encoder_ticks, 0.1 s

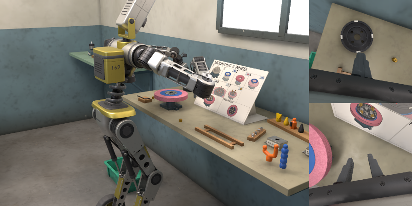R joints 48 58 -51 127 -111 88 22, 387 -195 103, 20 18 -96, 60 -80 -2, 36. L joints 78 41 -85 88 -120 69 54, 592 210 100, 47 1 -88, 4 -100 1, 0. Torso joints 415. Base. Camera -749 -1562 619, 50 81 -30, 85 -52 0
2595,2706,1463,3491,784,3053,2301,36,2940,2516,1081,3049,677,2833,2662,0,415,0,0,2048

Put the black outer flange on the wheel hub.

2595,2706,1463,3491,784,3053,2301,36,2930,2478,1084,2928,716,2777,2530,40,415,0,0,2048
